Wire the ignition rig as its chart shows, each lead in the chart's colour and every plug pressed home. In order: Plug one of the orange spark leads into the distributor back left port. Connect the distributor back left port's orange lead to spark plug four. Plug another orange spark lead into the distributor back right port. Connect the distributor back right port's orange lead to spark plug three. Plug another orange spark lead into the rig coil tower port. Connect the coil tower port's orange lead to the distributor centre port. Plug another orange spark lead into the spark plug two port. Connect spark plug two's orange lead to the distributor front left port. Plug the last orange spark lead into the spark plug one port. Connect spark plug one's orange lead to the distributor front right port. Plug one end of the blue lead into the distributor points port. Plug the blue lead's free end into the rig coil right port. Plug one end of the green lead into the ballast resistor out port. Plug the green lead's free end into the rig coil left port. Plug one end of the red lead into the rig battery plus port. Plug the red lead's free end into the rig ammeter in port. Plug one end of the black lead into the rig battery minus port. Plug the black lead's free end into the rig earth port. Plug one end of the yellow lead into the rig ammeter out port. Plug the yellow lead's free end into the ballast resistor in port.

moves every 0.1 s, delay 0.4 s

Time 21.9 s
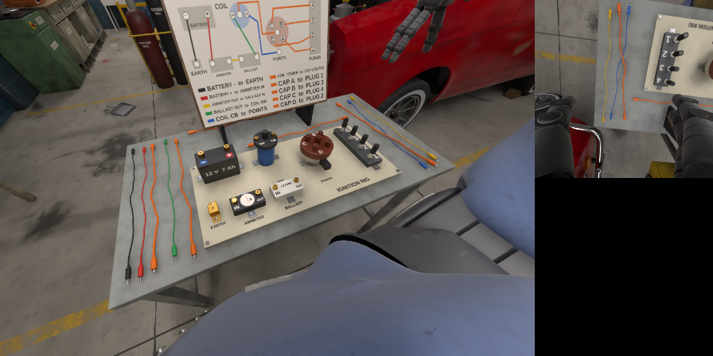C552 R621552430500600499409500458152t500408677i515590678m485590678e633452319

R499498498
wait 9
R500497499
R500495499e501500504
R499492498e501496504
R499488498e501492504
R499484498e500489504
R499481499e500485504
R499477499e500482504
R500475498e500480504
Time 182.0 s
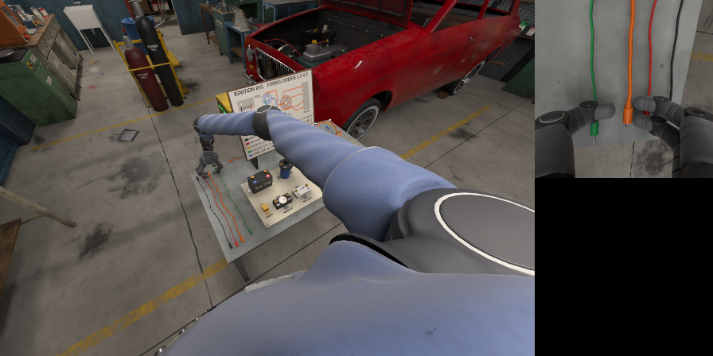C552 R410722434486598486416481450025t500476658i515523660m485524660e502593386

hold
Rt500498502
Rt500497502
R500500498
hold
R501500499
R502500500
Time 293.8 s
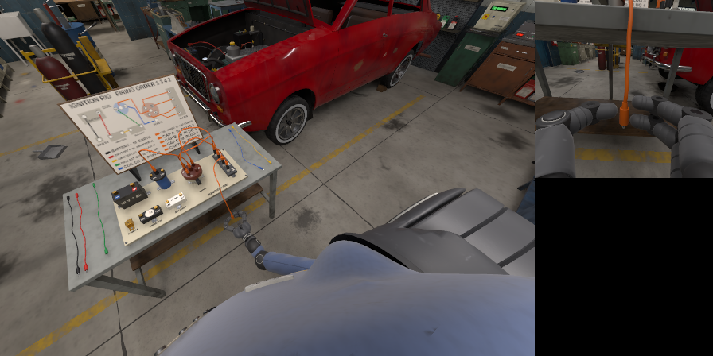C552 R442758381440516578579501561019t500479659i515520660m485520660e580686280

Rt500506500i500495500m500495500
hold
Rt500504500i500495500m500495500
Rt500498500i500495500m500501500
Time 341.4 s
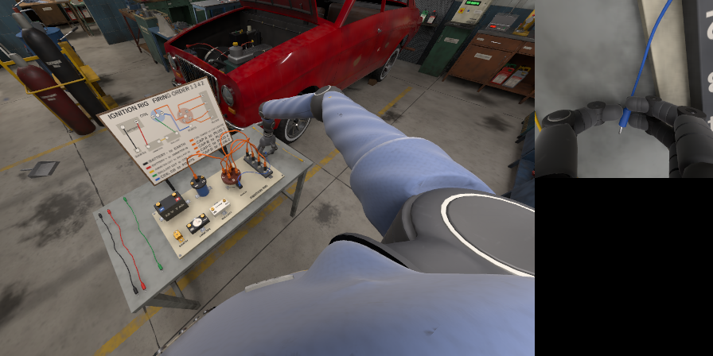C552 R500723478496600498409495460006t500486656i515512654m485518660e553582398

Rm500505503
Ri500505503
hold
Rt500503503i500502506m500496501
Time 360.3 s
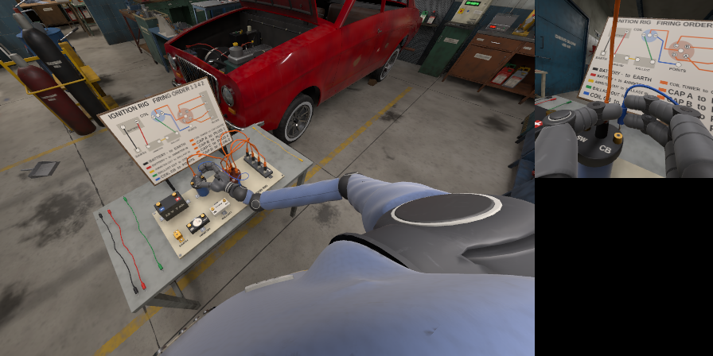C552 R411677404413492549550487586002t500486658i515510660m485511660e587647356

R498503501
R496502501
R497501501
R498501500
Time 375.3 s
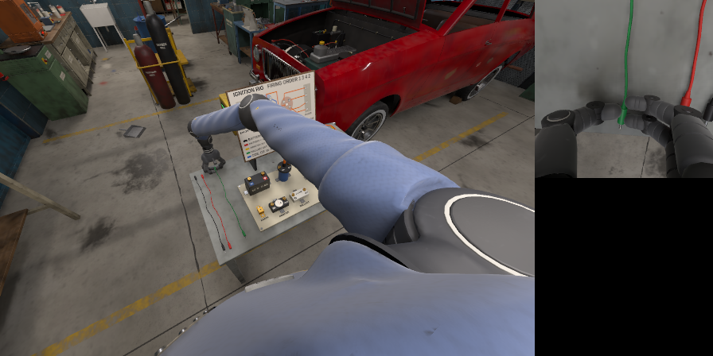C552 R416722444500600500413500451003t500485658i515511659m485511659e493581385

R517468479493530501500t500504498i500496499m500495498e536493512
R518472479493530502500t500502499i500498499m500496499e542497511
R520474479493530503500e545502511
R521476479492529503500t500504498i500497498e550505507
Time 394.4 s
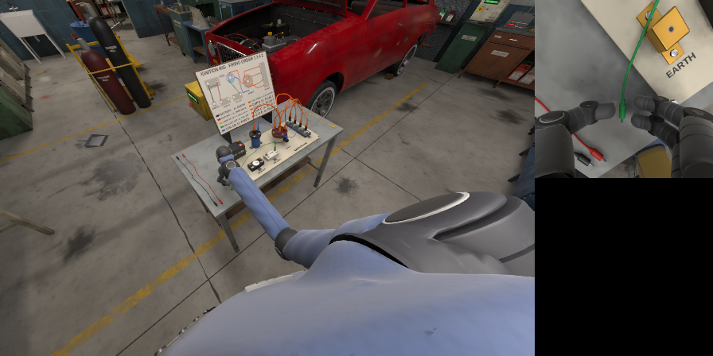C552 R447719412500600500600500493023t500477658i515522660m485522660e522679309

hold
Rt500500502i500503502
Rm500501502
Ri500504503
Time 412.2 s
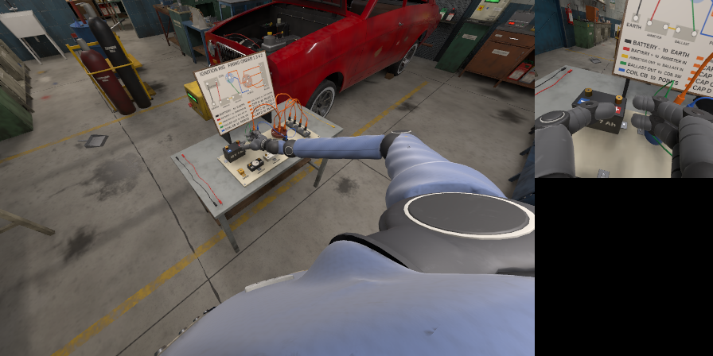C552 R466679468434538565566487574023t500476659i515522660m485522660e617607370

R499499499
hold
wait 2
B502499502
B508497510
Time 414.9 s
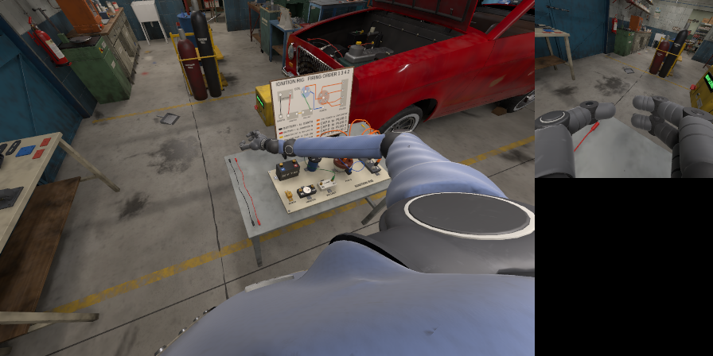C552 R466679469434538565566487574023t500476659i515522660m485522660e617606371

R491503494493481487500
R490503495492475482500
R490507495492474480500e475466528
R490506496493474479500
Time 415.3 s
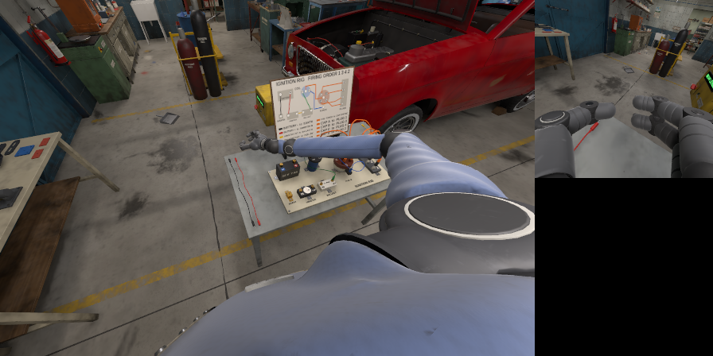C552 R466680468434538565566487574023t500476659i515522660m485522660e617606370

R490505498494473479500
R490505498495472479500
R489505499497472479500
R489506499500472480500e430469530
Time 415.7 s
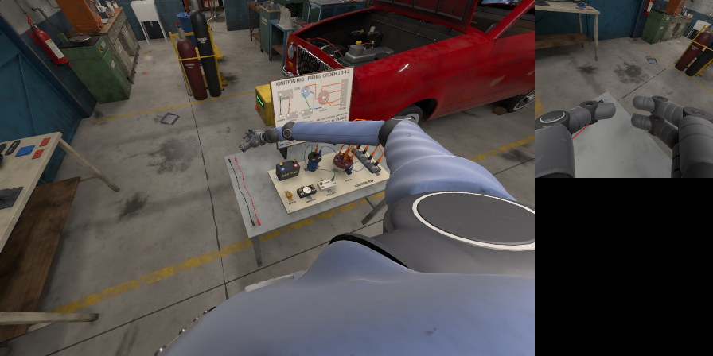C552 R462683466429558540537483591023t500476659i515522660m485522660e612596378

R489506499502470481500e427469525
R491506499503470483500e425471521
R490506499504469484500
R490505500506469485500
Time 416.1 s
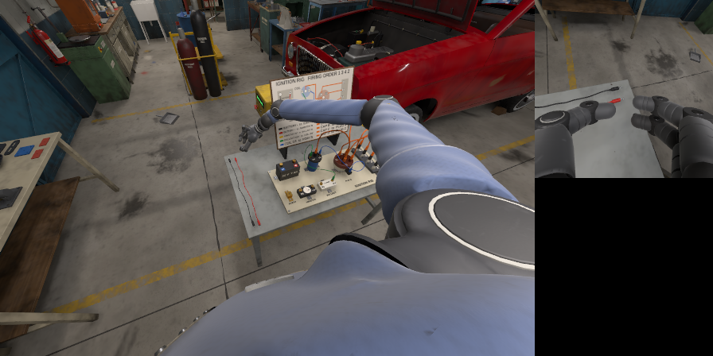C552 R459687465438578511496483598023t500476659i515522660m485522660e593584390

R489505500507468486500
R491505500508467488500
R491505499508467490500
R492506499509466491500e438488496
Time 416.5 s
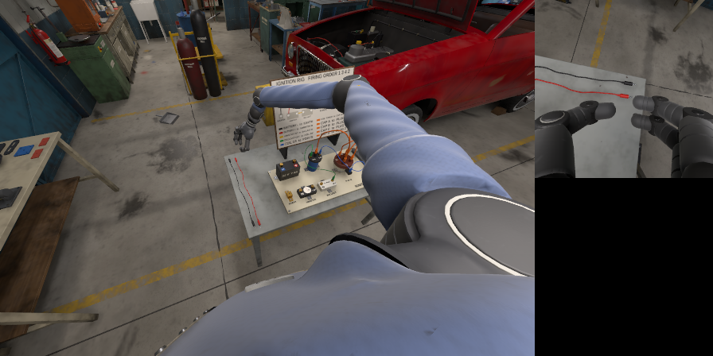C552 R456691464457590492452484586023t500476659i515522660m485522660e566573398

R492506499509466492500e443489494
R492506499509466493500e451494492
R492508498509467495500e463505494
R493511499509468496500e473512493
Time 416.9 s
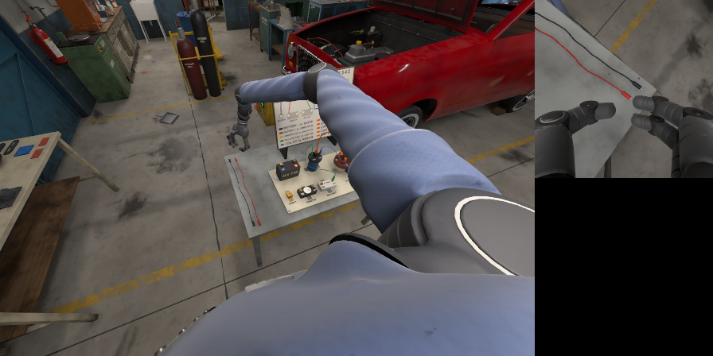C552 R453694465476596486417487554023t500476659i515522660m485522660e541566400

R495514499508471497500e481516493
R495516498507477499500
R496517498505483499500
R497517498503489499500e487522493
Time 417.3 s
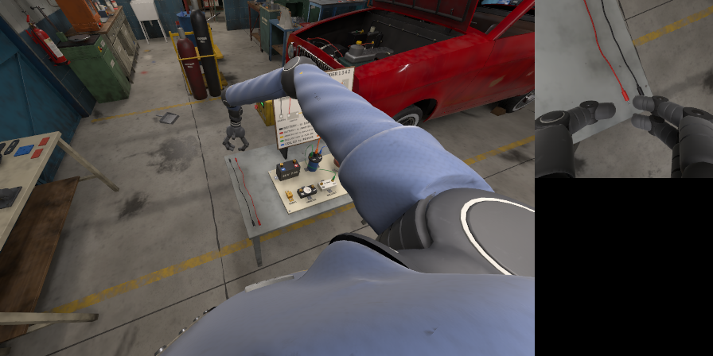C552 R451698465490599491401491506023t500476659i515522660m485522660e525561399

R498514498502494500500e490524496
R501509498
hold
hold
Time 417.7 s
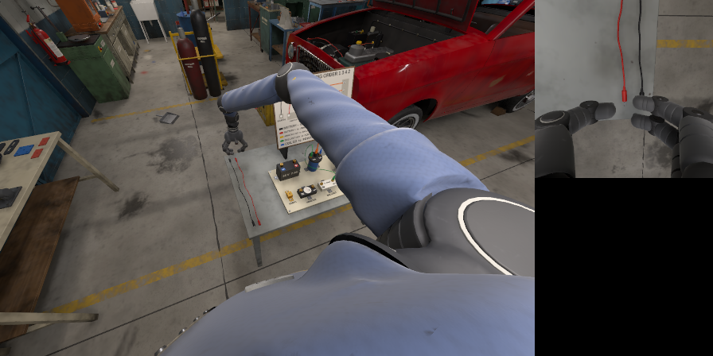C552 R449705466495600497404494471023t500476659i515522660m485522660e520565397

hold
R499498498
hold
hold
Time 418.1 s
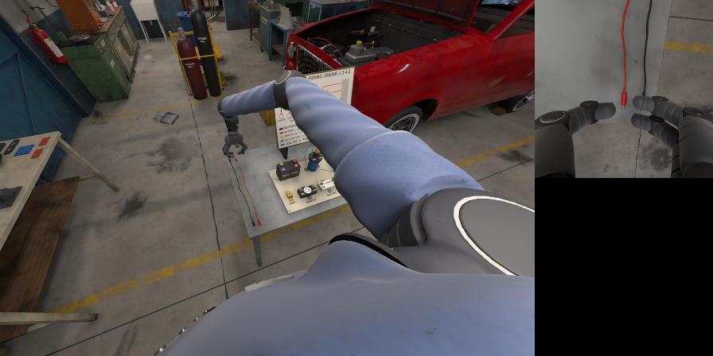C552 R448710466495600498406495466023t500476659i515522660m485522660e520570396

hold
R501512495500499500500
R501525491500498499500
R501530491
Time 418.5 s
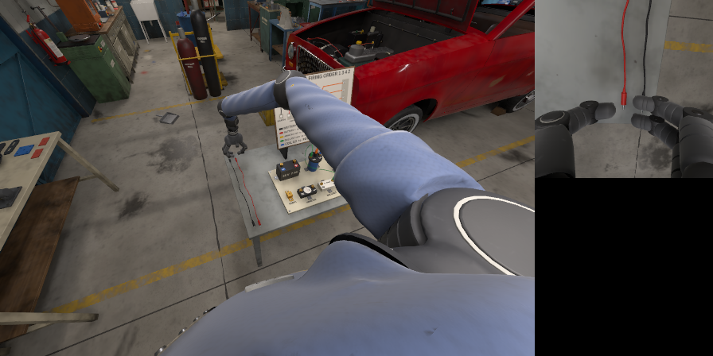C552 R448710466495600498406495466023t500476659i515522660m485522660e520570397

R499523496
R499517498
R499512498
R501505498
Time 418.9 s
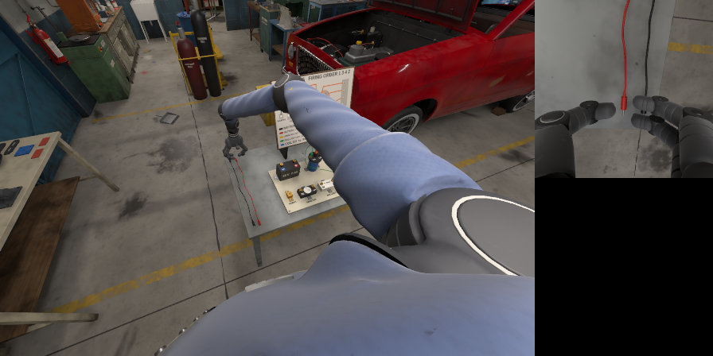C552 R448715464495600498407495465023t500476659i515522660m485522660e518574396

R501505497
Rm500502502
Rm500502503
hold
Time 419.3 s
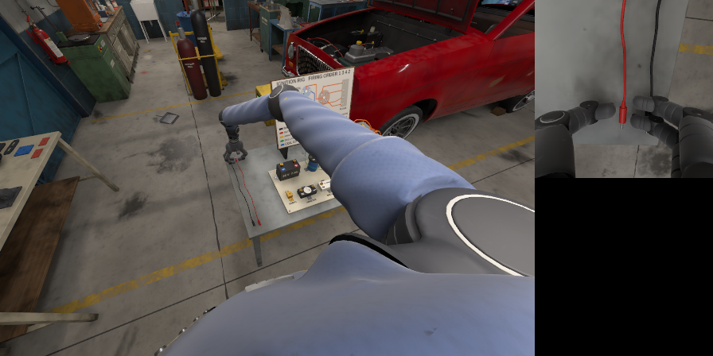C552 R448723464495600498407495464022t500476659i515522660m485520658e515580394

Rm500503504
Rt500505500i500496500m500499503
R501503498i500495500m500497502
R501501498t500505500i500495500m500497501
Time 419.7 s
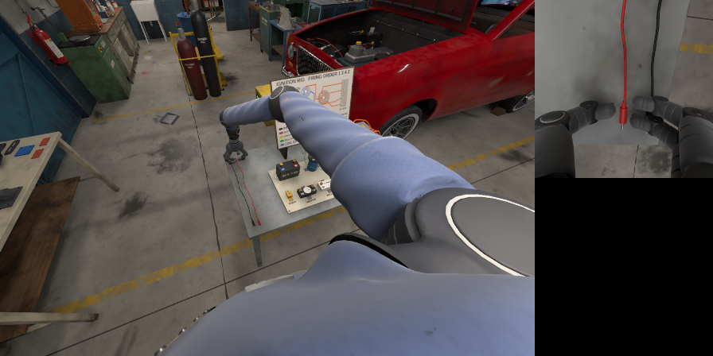C552 R448723465494600498407494464022t500477659i515522660m485520658e516580394

Rt500504500i500495500m500497501
Rt500503500i500495500m500496501
Rt500503500i500495500
Rt500504500i500495500m500496501
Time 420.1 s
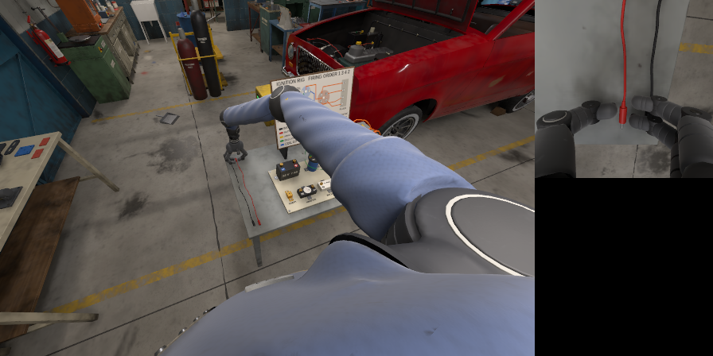C552 R448723465494600499407494464016t500480659i515519660m485518659e516580395

Rt500504500i500495500m500496501
Rt500504500i500495500
Rt500501499i500499499m500499500
Rt500504497i500497498m500497498
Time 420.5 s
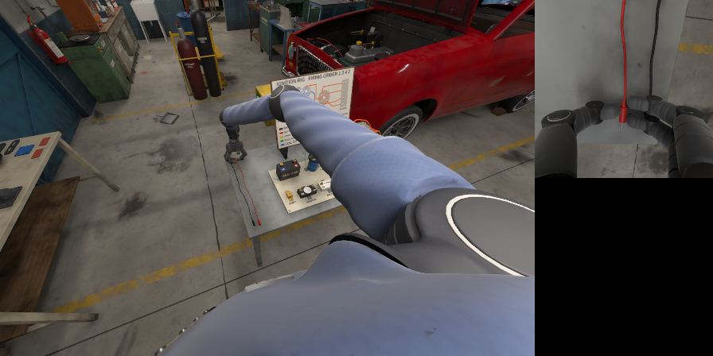C552 R448722464494600498407494464007t500484659i515513660m485514659e516580394

Ri500496498
Rm500497499
Rt500504498
hold
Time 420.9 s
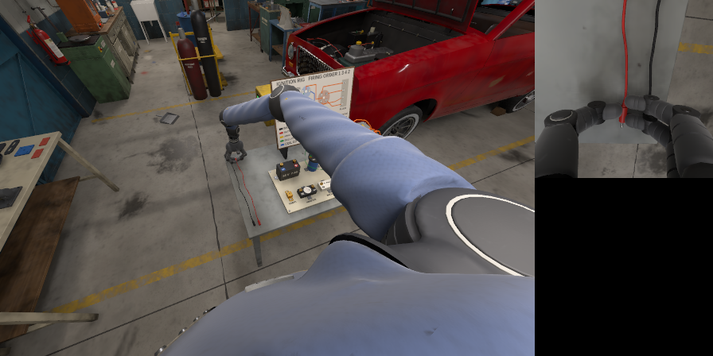C552 R448722465495600498407494464003t500486660i515510661m485513660e516580394

Rt500505497i500496498m500496499
hold
Rt500506496i500495497m500495498
hold
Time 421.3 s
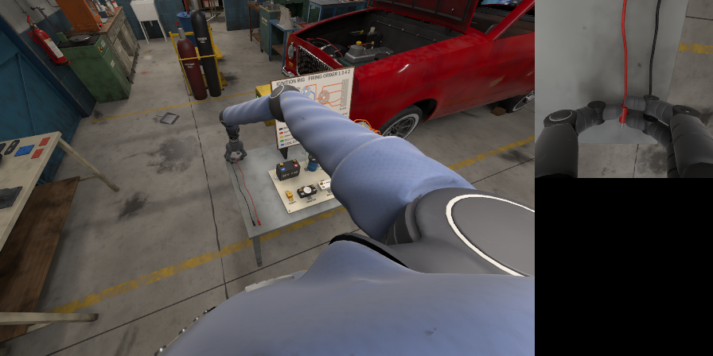C552 R448722464495600498407494464002t500487659i515510660m485513660e516580394

R502500497t500507496i500494497m500494498
R503490497499502499500
R505477498499506499500t500508495i500493496m500493497
R510464499498514500500e515480508
R516460498496522500500t500509495
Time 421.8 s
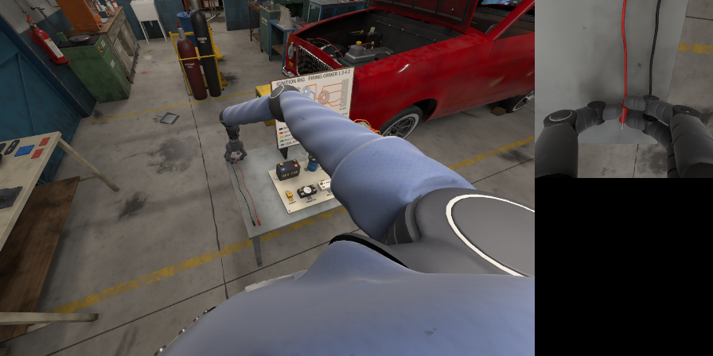C552 R448722464495600498407494464002t500487659i515510660m485513660e516580394

R522464496494528501500i500492496m500492497
R524471495494531502500
R526477496493533503500t500510494m500491496
R525480495493532504500t500511493i500491495m500491495
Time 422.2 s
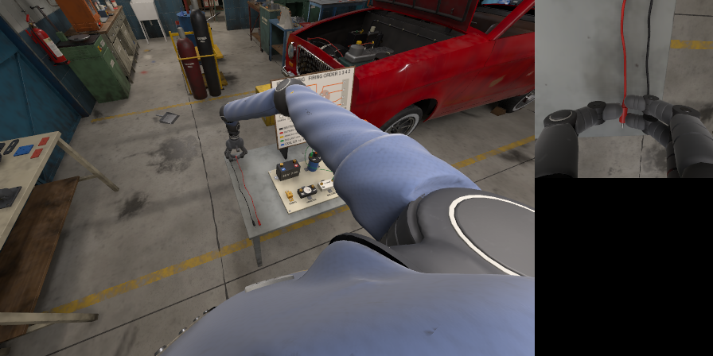C552 R450715464495600498404494473002t500487659i515510660m485513660e522574396

R526482493493532505500e549504501
R527483491494531506500
R529482489494531507500t500513492i500490494m500490494
R529482487494531508500
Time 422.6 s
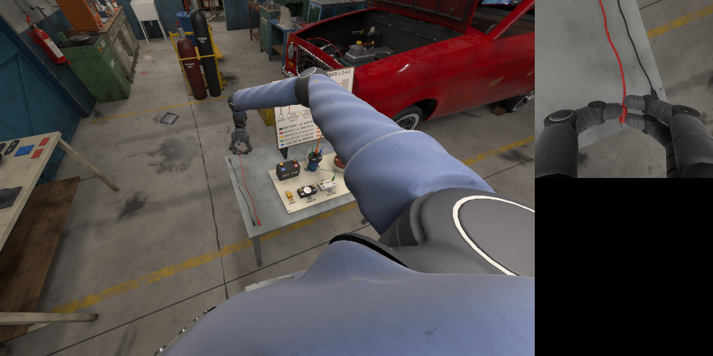C552 R459702463490599494402491516002t500487659i515509661m485513660e540569400

R530484485494529509500
R531485484494528510500t500514491i500489493m500488494e569511482
R532486483495527512500e572511477
R532486481495526513500e572513472
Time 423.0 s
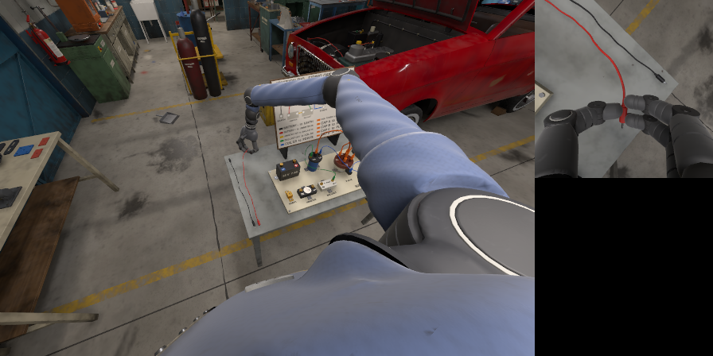C552 R470695459479597493420487559002t500487659i515509661m485513660e565570399

R534488480496525515500t500515490i500488493m500487493e574513466
R535488480497524517500
R536490481498522519500t500516489i500487492
R537491481499521520500
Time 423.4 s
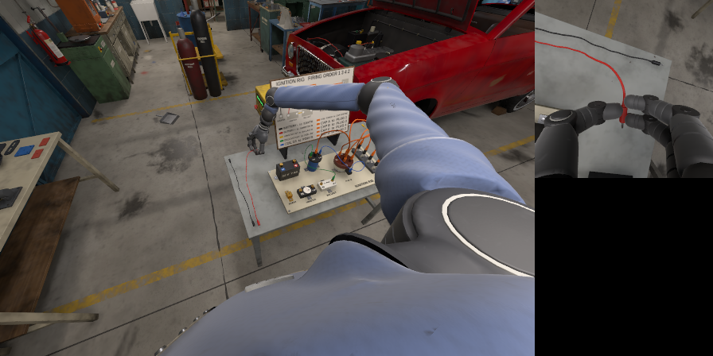C552 R481689454463593498453483587002t500487659i515509661m485513660e595574392

R537491483500520521500t500517489i500486492m500486492
R537492485501519523500
R536492487502518524500
R536492489504518525500
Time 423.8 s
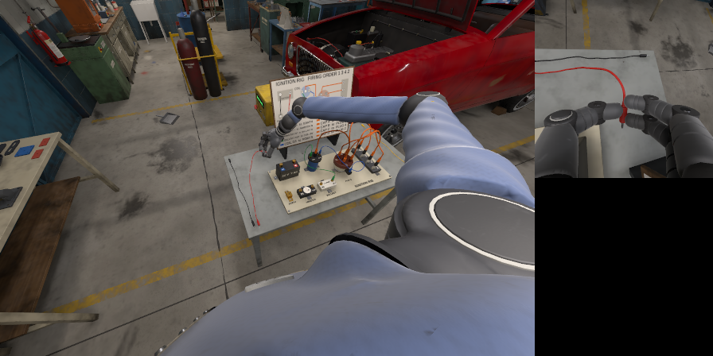C552 R495685446445583510490481598002t500487659i515509661m485513660e625578376

R535490491505518525500e533498463
R535489492507519524500e524499471
R533488493508520524500
R532488493509520523500
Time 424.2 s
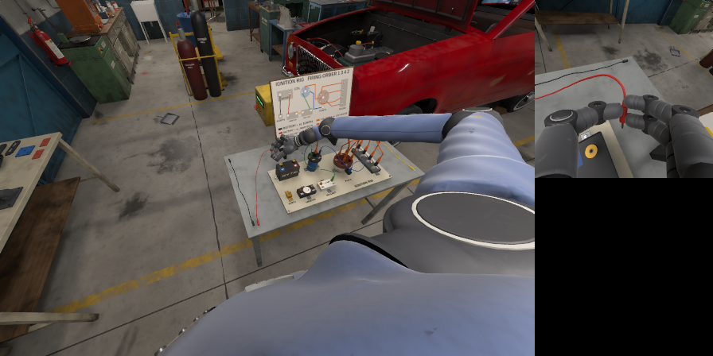C552 R509681441429564528523483596001t500487659i515509661m485513660e648579356

R529489494510520521500
R527491495510519519500
R522495496509517516500
R517498497508514512500
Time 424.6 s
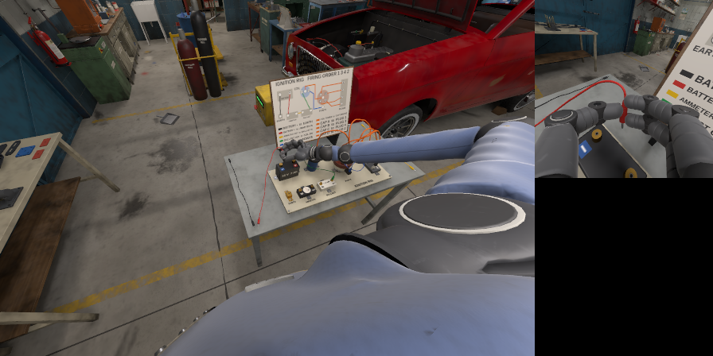C552 R523675439423537552552489585001t500487659i515509661m485513660e659577343

R511503498507510508500
R507506498505507506500
R502506498503505503500
hold
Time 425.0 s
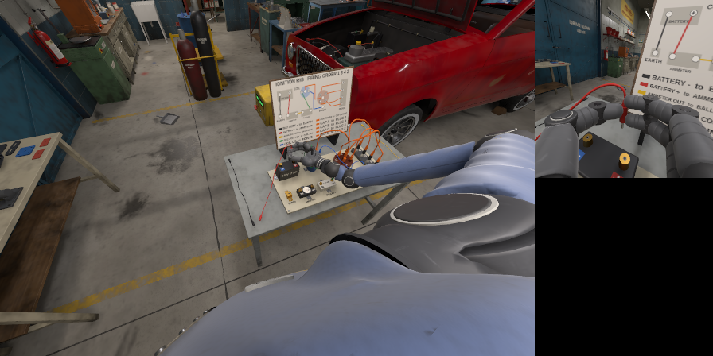C552 R534671439433511573574497568001t500487659i515509661m485513660e660585339

R499499498
R500498498501500500500
hold
R499499499
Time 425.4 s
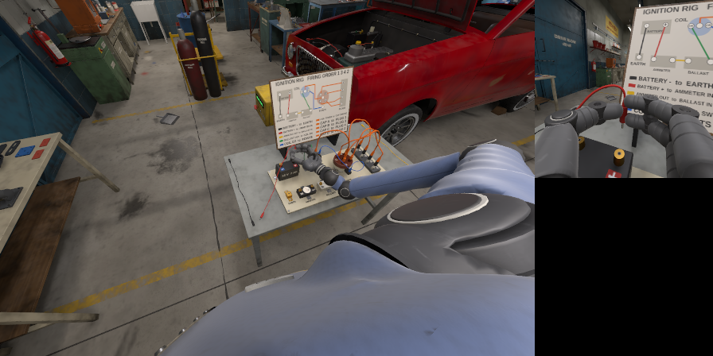C552 R538672439441501580580500559001t500487659i515509661m485513660e657593339

hold
hold
hold
hold
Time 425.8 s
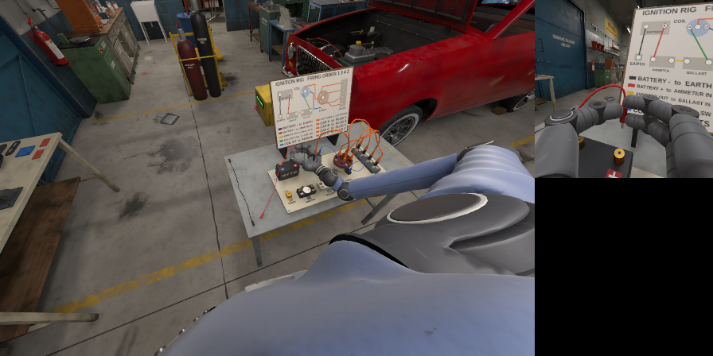C552 R538672439441500581581500559001t500487659i515509661m485513660e657593339

hold
R502507494502500501500
R504516490504500502500
R503520490
R500516495e491515503
R499508499
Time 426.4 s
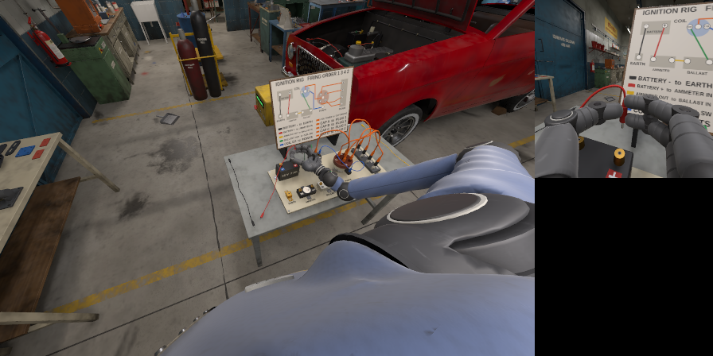C552 R538672439441500581581500559001t500487659i515509661m485513660e657594339

hold
R500499498
hold
hold
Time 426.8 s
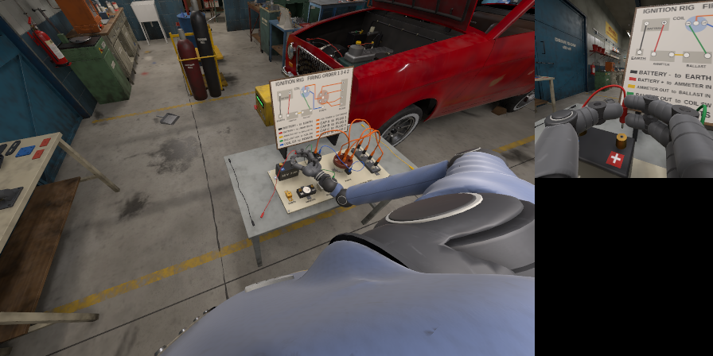C552 R539680436441497581581499559001t500487659i515509661m485513660e654600339

hold
hold
hold
R499498499
